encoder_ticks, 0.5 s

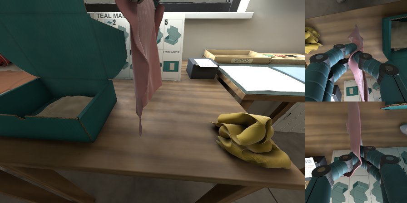R joints 108 44 -65 75 94 -102 -17, 555 -94 273, 0 0 -100, 28 96 0, 0, tips 0 -3 145, 12 3 147, -12 7 147. L joints 153 37 -111 111 -46 59 142, 344 -29 271, 0 0 -100, 48 88 0, 0, tips 0 1 145, 12 -7 147, -12 -3 147. Torso joints 447. Base. Head -12 38. Camera 190 -18 240, 77 -16 -61, -21 -98 0
3272,2543,1309,2904,3123,889,1850,0,0,-3,145,12,3,147,-12,7,147,3789,2465,783,3306,1524,2717,3664,0,0,1,145,12,-7,147,-12,-3,147,447,0,0,2048,1911,2479

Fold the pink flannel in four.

3283,2468,1297,2810,3099,902,1827,0,0,19,131,12,-15,136,-12,-13,137,3778,2512,753,3354,1491,2696,3654,0,0,-21,131,12,12,138,-12,14,137,447,0,0,2048,1911,2479
